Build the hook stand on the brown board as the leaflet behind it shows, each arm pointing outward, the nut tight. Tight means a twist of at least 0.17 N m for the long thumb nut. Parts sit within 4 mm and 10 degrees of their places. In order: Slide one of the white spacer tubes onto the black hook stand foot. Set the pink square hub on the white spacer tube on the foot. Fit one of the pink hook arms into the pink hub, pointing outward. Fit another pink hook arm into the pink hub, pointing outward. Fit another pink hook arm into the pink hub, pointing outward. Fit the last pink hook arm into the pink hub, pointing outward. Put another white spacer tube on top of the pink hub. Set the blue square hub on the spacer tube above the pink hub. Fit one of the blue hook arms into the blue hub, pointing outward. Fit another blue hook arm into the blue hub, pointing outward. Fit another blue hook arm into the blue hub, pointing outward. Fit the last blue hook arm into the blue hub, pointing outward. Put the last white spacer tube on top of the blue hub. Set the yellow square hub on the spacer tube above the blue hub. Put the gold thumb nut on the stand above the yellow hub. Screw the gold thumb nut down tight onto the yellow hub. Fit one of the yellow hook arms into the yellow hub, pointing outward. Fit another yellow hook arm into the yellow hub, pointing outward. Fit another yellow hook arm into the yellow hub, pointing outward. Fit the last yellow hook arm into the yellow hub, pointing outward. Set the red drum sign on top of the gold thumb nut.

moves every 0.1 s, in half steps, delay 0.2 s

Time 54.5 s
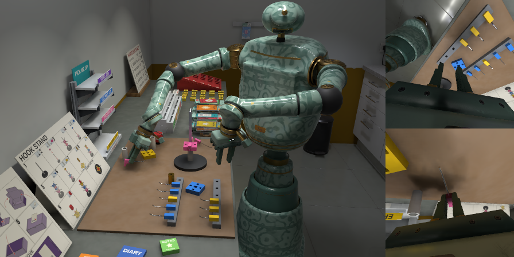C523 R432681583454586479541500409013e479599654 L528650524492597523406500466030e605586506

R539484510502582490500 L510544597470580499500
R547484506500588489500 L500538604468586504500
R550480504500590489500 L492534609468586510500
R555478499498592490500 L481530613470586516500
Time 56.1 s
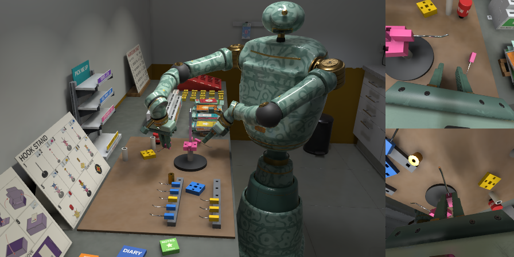C523 R474661579517596523419500558013e486595633 L516674627438574525538501592030e570613544

R536490508499590502500 L498510542503504503500
R528494510499582502500e492542557 L499506517
R521496511500570500500 L500502504502500501500
R515498511500550500500
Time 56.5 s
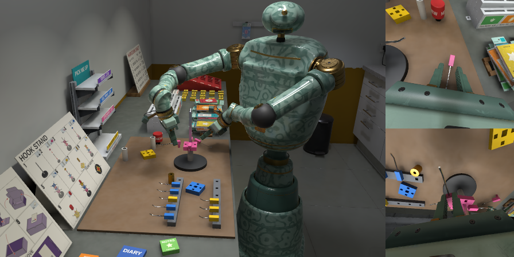C523 R482658580525597507473500596013e482601645 L515676641437570533547500588030e568617555

R508500506500530500500
R506500502501514498500
hold
hold
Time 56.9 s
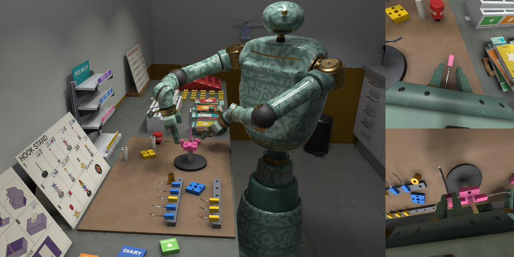C523 R485658582526597498506500600013e482607654 L515677641437570534547500588030e568618555

R502500512 L497506503
R505500524501500503500 L492516508501500498500e506518511
R510500539 L486524514e514534519
R513500547 L479530513501498498500e516540524
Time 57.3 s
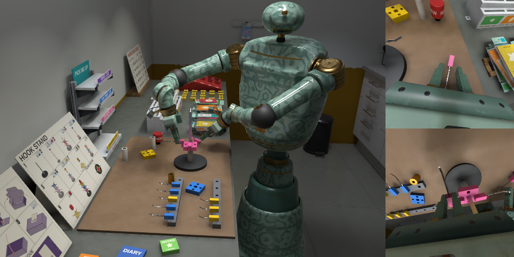C523 R485658583526597498507500600013e482607655 L514678642437570534547500588030e568618555

R512502548 L479530513e515536526
R510504543 L482524512e509522521
R507508529 L488514508e503508514
R505510513 L494508504
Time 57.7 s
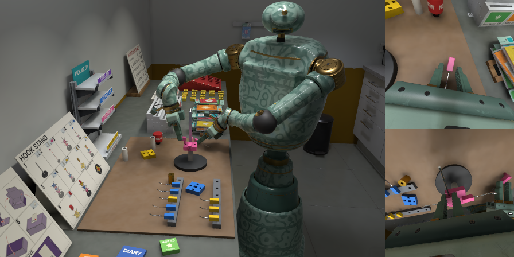C523 R488659593525597498507500600013e481608664 L510684645437570534546498589030e571626560

R503512503
R502512501 L500500500
R500508500500502500500
R500508500
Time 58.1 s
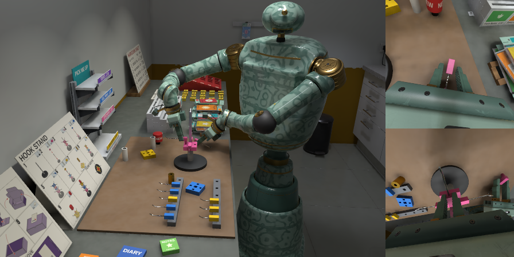C523 R489661596525597499507500600013e481609668 L508686646437570534546499589030e571627563

hold
hold
hold
R500500500
